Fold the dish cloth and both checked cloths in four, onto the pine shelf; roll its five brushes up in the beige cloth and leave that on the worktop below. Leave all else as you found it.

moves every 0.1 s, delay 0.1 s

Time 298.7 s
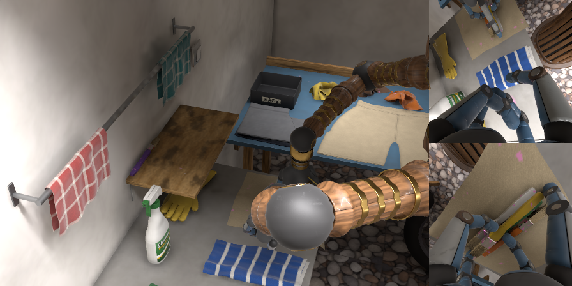C536 R568822596499600500405499532022t500480663i621500675m500521663r383500676e638737673 L538779520501588547600500498038t500530675i473500610m500473679r512500639e535652406

Ri516500490r485500492
Ri519500488r479500487
Rt500499500i515500489r482500487
Ri510500492r486500490
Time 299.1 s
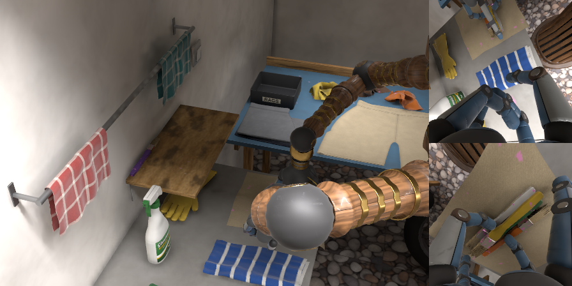C536 R568822596499600500405499532034t500473663i638500664m500527663r366500667e638737673 L538779520501588547600500498038t500530675i473500610m500473679r512500639e535652406

Rr491500494
R500500500i505500496
Rr499500499
hold
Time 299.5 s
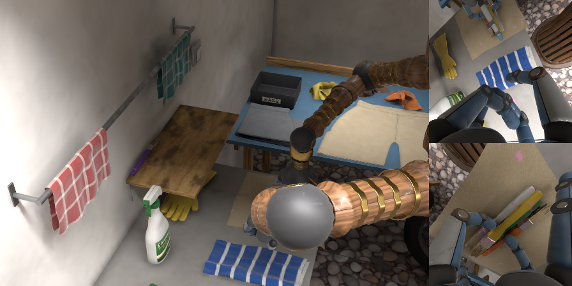C536 R568822596499600500405499532034t500473663i644500660m500527663r355500659e638737673 L538779520501588547600500498038t500530675i473500610m500473679r512500639e535652406

Ri501500499r498500498
Rr496500496
hold
hold
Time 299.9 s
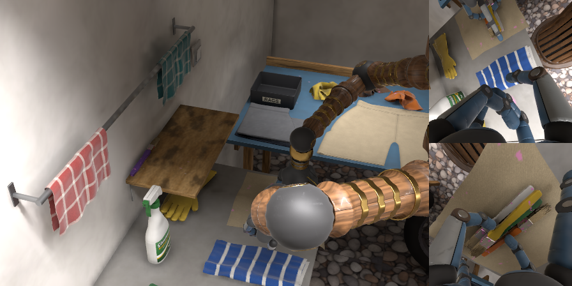C536 R568822596499600500405499532034t500473663i646500657m500527663r357500661e637737673 L538779520501588547600500498038t500530675i473500610m500473679r512500639e535652406

Rr497500497
R501493500
R500483501e494491503
R499476501r497500497e493487505
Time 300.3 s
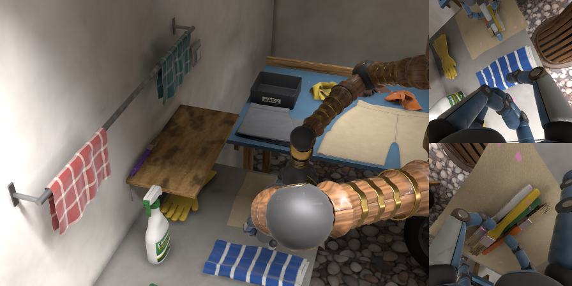C536 R568821596499600500405499532034t500473663i646500658m500527663r358500661e637737673 L538779520501588547600500498038t500530675i473500610m500473679r512500639e535652406

R499474500
R500480500
R501491500r497500497
hold
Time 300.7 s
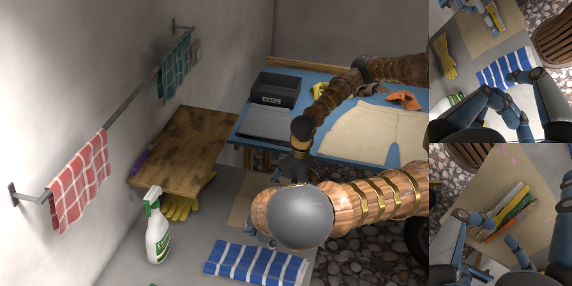C536 R567810596498600500405498532034t500473663i646500658m500527663r359500662e636732675 L538779520501588547600500498038t500530675i473500610m500473679r512500639e535652406

Rr497500497
Rr497500497
Rr497500497
Rr497500497
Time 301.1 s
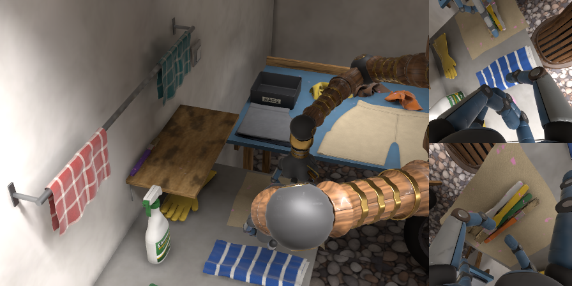C536 R567811596499600500405499532034t500473663i646500658m500527663r361500664e636732675 L538779520501588547600500498038t500530675i473500610m500473679r512500639e535652406

R501497500t500495500m500504500
R501492500t500491503m500510504
R500488500t500487509m500515511
R500486500t500484515m500513512
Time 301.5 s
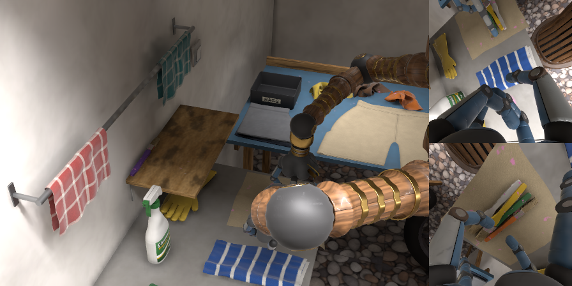C536 R567809596498600500405499532041t500469663i646500658m500530664r363500665e635731676 L538779520501588547600500498038t500530675i473500610m500473679r512500639e535652406

R500485500t500482513m500517511
R500484500t500482507m500519507
R499482500t500479503m500521504
R498481500t500482499m500520501
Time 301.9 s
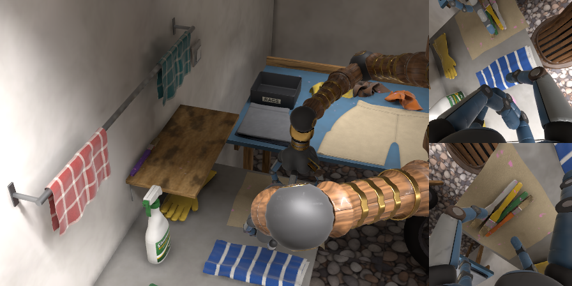C536 R567803596498600500405499532082t500449679i646500658m500550678r363500665e634729676 L538779520501588547600500498038t500530675i473500610m500473679r512500639e535652406

R498481500500500499500t500481499m500519500
R497481501t500483499m500519500e490487502
R496480501t500482500m500519500e490487502
R495479502t500482500m500519500
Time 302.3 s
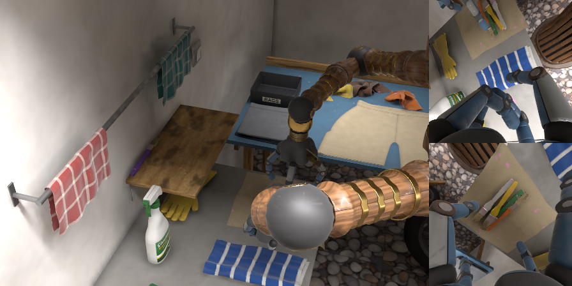C536 R565793597499600500405499532135t500422679i646500658m500576679r363500665e632725677 L538779520501588547600500498038t500530675i473500610m500473679r512500639e535652406

R495479502t500482500m500519500
R495479501t500485500m500519499
R494479502t500485500m500519499
R492479503t500488500
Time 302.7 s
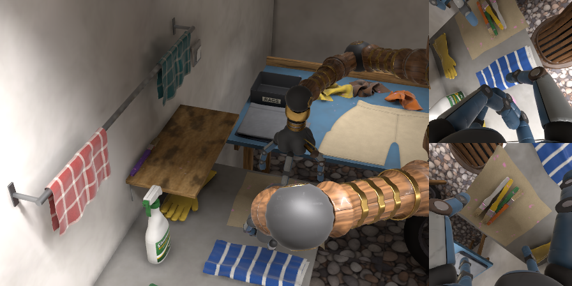C536 R563785597499600500405499532174t500403679i646500658m500597679r363500665e629721678 L538779520501588547600500498038t500530675i473500610m500473679r512500639e536652406

R490478503
R488476504t500496500
R485475505e484481498
R482476505
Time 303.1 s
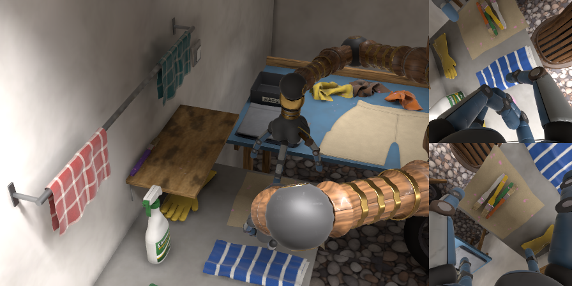C536 R557773599499600500405499532195t500390679i646500658m500610678r363500665e625716678 L538779520501588547600500498038t500530675i473500610m500473679r512500639e536652406

R480477506
R479479507
R478482507501500500500
R478486507
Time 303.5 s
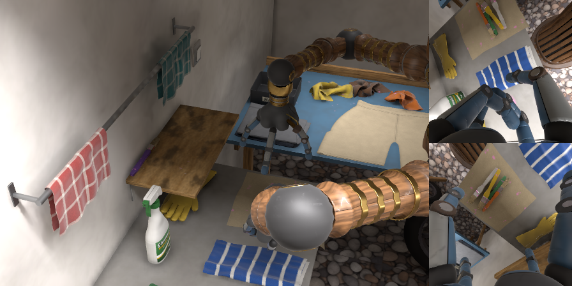C536 R547764602500600500405500532195t500390679i646500658m500610678r363500665e619708678 L538779520501588547600500498038t500530675i473500610m500473679r512500639e536652406

R477491508
R477496508
R477499508e488494495
R476500508
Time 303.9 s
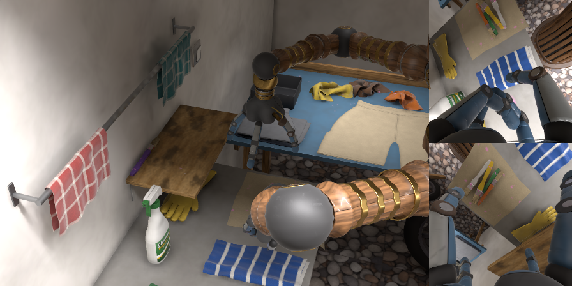C536 R538761606500600500405500532195t500390679i646500658m500610678r363500665e613705676 L538779520501588547600500498038t500530675i473500610m500473679r512500639e536652406

R475500508
R475501509
R474501509
R474501509e485496491
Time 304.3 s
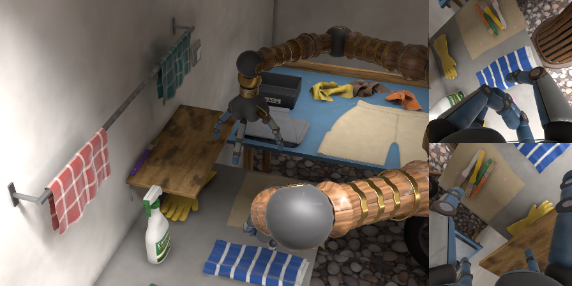C536 R525761610500600500405500532195t500390679i646500658m500610678r363500665e608703673 L538779520501588547600500498038t500530675i473500610m500473679r512500639e536652406

R474501508e485495491
R474501509e484495490
R475501509
R476501509
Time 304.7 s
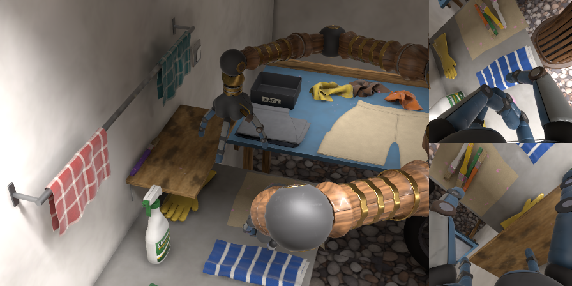C536 R512762614500600500405500532195t500390679i646500658m500610678r363500665e601701669 L538779520501588547600500498038t500530675i473500610m500473679r512500639e536652406

R477502508
R478501508
R478501507
R479502507e485497488
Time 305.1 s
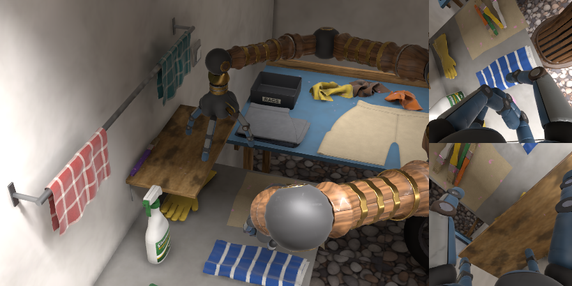C536 R501763618500600500405500532195t500390679i646500658m500610678r363500665e595701665 L538779520501588547600500498038t500530675i473500610m500473679r512500639e536652406

R481502507e486495489
R482502506
R483503506
R484503506
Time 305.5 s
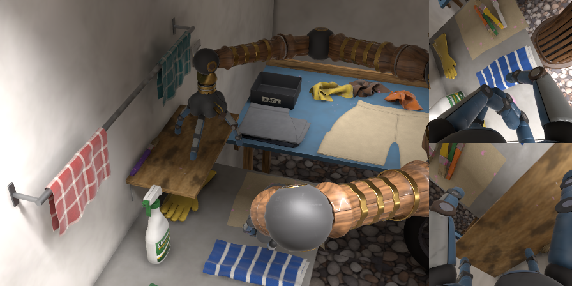C536 R493764621500600500405500532195t500390679i646500658m500610678r363500665e590699661 L538779520501588547600500498038t500530675i473500610m500473679r512500639e536652405

R485503506
R486503505
R487503504
R488503504
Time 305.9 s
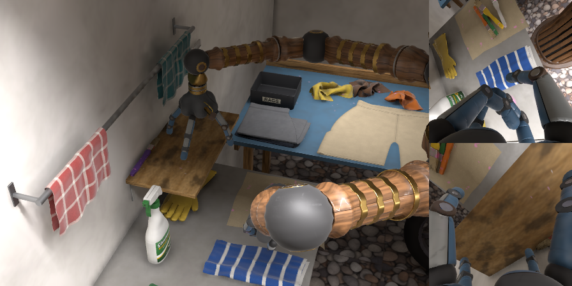C536 R485766624500600500405500532195t500390679i646500658m500610678r363500665e585700656 L537779520501588547600500498038t500530675i473500610m500473679r512500639e536652405

R490503504
R491503504
R493502503e490497490
hold
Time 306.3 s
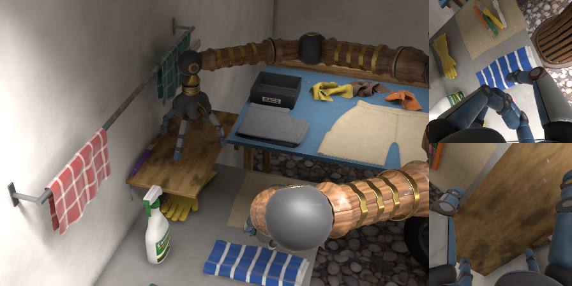C536 R480768625500600500405500532195t500390679i646500658m500610678r363500665e582700652 L537779520501588547600500498038t500530675i473500610m500473679r512500639e536652405

hold
hold
hold
R501499501
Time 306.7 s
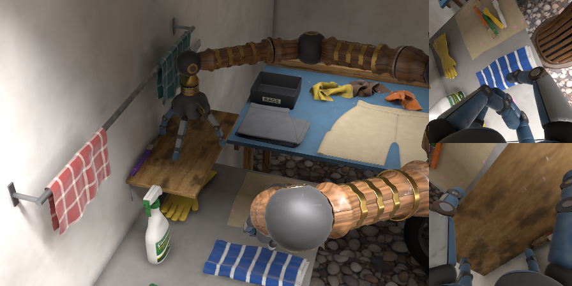C536 R479768625500600501405499532195t500390679i646500658m500610678r363500665e581699652 L538779520501588547600500498038t500530675i473500610m500473679r512500639e536652405

hold
hold
R502499500
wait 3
R501500500
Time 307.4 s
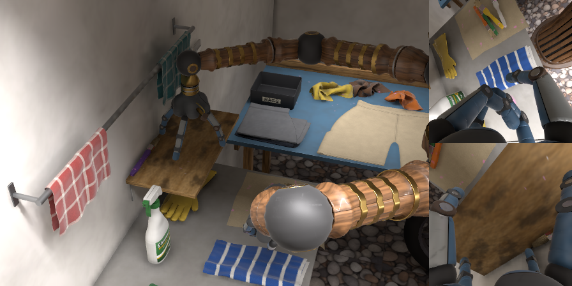C536 R479768626499600501405499532195t500390679i646500658m500610678r363500665e581699652 L538779520501588547600500498038t500530675i473500610m500473679r512500639e536652405

R499502500
R498504501
R499505501
R499504500
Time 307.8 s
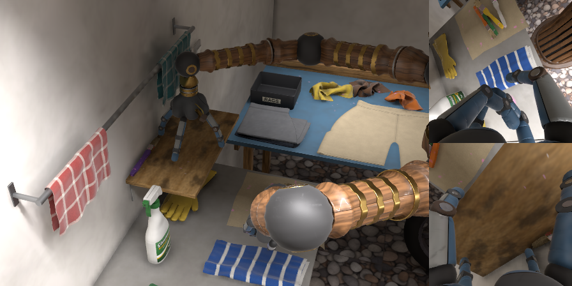C536 R478770626500600501405499532195t500390679i646500658m500610678r363500665e580699651 L537779520501588547600500498038t500530675i473500610m500473679r512500639e536652405

R499504500
R499504500
R499503500
hold
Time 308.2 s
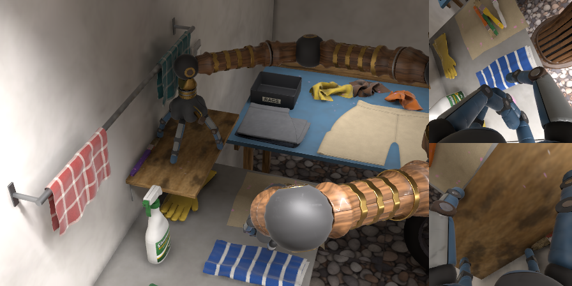C536 R477772626500600500405499532195t500390679i646500658m500610678r363500665e580700650 L538779520501588547600500498038t500530675i473500610m500473679r512500639e536652405

hold
R501499499
R501499498
R501499497
R500499497
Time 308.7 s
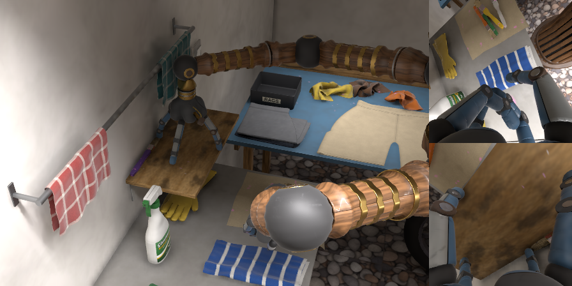C536 R476772625500600501405499532195t500390679i646500658m500610678r363500665e579701649 L538779520501588547600500498038t500530675i473500610m500473679r512500639e536652405

R500499497
R501499497
R503499496
R504499495
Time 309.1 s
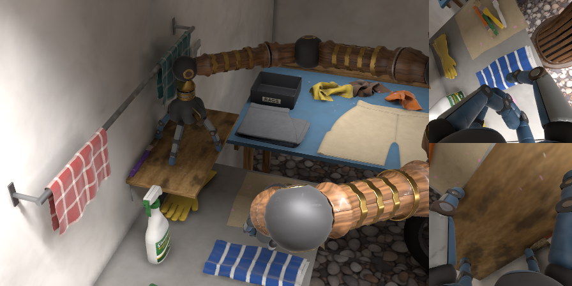C536 R476772624500600501405499532195t500390679i646500658m500610678r363500665e578701648 L537779520501588547600500498038t500530675i473500610m500473679r512500639e536652405

R505499495
R505499496
R505499496
R506499495
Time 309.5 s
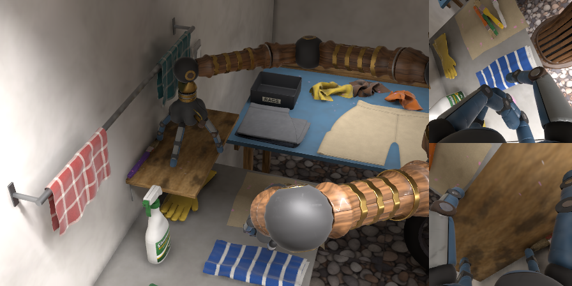C536 R477772622499600501405499532195t500390679i646500658m500610678r363500665e579701649 L538779520501588548600500498038t500530675i473500610m500473679r512500639e536652405

R506499495
R506499496
R506499496
R506500496
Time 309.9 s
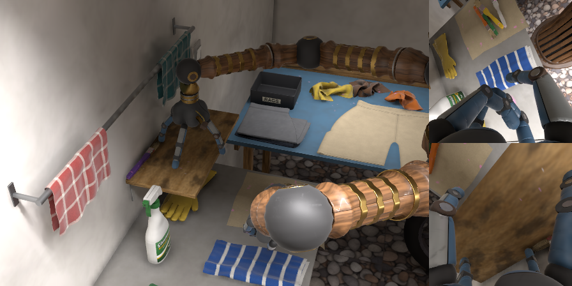C536 R479772619499600501405499532195t500390679i646500658m500610678r363500665e580702650 L537779520501588548600500498038t500530675i473500610m500473679r512500639e536652405

R506500495e497497498
R507499495e498498499
R506498496
R506499496
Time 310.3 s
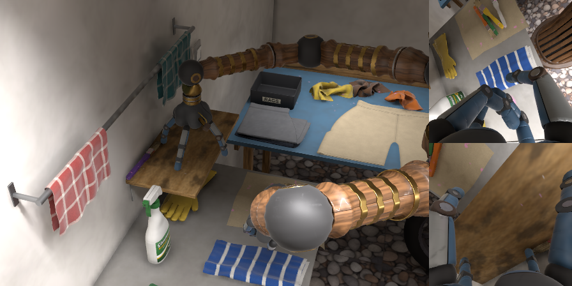C536 R481772617499600501405499532195t500390679i646500658m500610678r363500665e581701651 L537779520501588547600500498038t500530675i473500610m500473679r512500639e536652405

R506499497
R506500497
R506500497
R505499497
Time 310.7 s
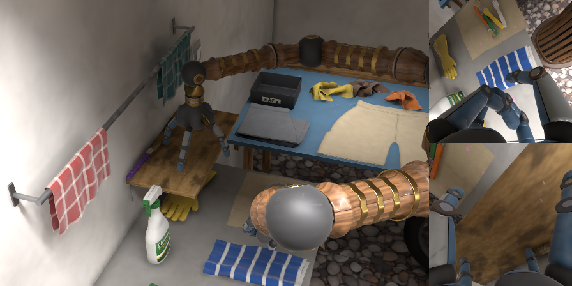C536 R483772616499600501405499532195t500390679i646500658m500610678r363500665e582702652 L538779520501588548600500498038t500530675i473500610m500473679r512500639e536652405

R505499497
R505499497
R505499497
R504499497
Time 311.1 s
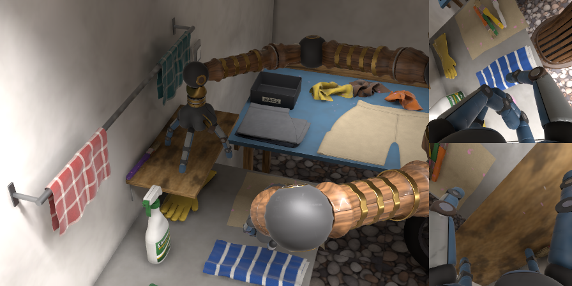C536 R484772614499600501405499532195t500390679i646500658m500610678r363500665e583703653 L538779520501588547600500498038t500530675i473500610m500473679r512500639e536652405

R504499498
hold
R502500499
hold
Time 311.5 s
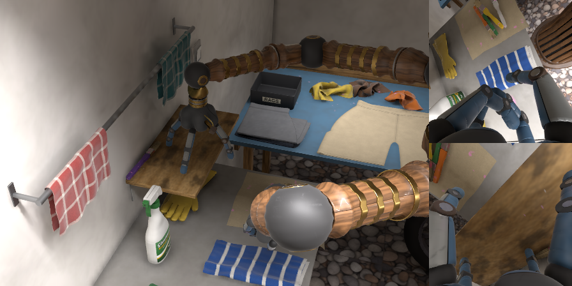C536 R486772613499600501405499532195t500390679i646500658m500610678r363500665e583703653 L538779520501588547600500498038t500530675i473500610m500473679r512500639e536652405

R502499500
hold
hold
R500499503
R499498507
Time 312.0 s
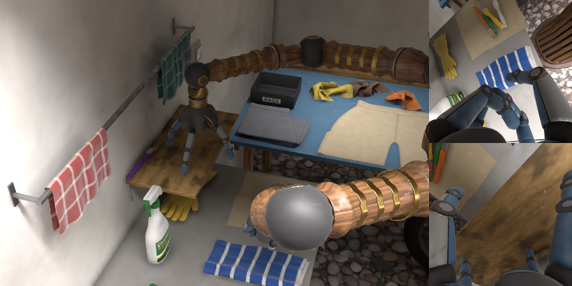C536 R486772613499600501405499532195t500390679i646500658m500610678r363500665e583703653 L538779520501588547600500498038t500530675i473500610m500473679r512500639e536652405

R498498509
R497498510499501499500
R496498510
R494498510
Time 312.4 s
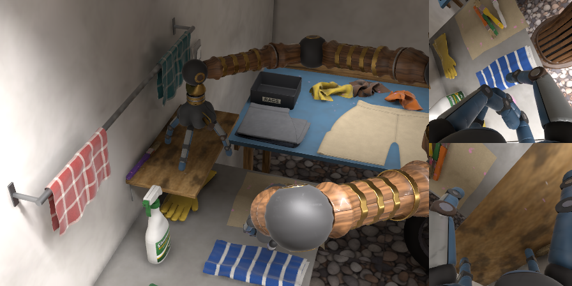C536 R484771617501600500405501533195t500390679i646500658m500610678r363500665e583703653 L538779520501588547600500498038t500530675i473500610m500473679r512500639e536652405

R493498509
R492499508
R490499507e490496489
R490499506e490494489
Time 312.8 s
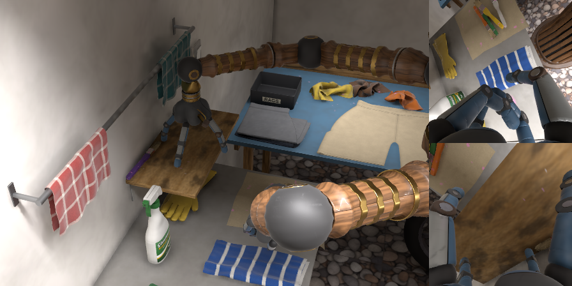C536 R480771621501600499405501533195t500390679i646500658m500610678r363500665e581702651 L538779520501588547600500498038t500530675i473500610m500473679r512500639e536652405

R491499504
R493500503
R494500501
R495500498
